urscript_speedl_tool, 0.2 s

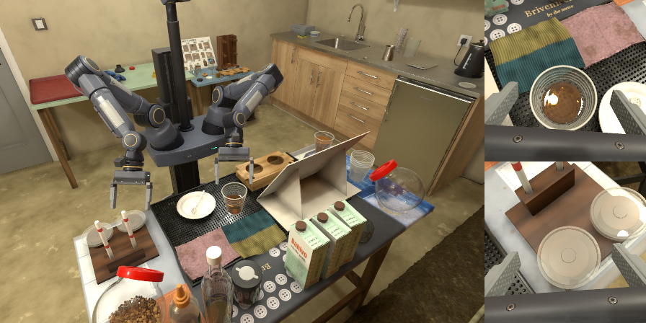R -382 682 698, -3 77 -64, -100 0 6, 110. L -27 640 783, 1 74 -67, -100 0 -1, 110. Base. Camera 782, 0 58 82, 100 0 0

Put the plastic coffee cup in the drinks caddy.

speedl(in_tool([0.000, 0.000, 0.000, 0.00, 0.00, 0.00]), a=5) # right
rq_move(1) # right
speedl(in_tool([-0.052, -0.004, 0.124, -0.03, -0.02, -0.03]), a=5) # left
rq_move(7) # left
set_base([0.000, 0.000, 0.00])
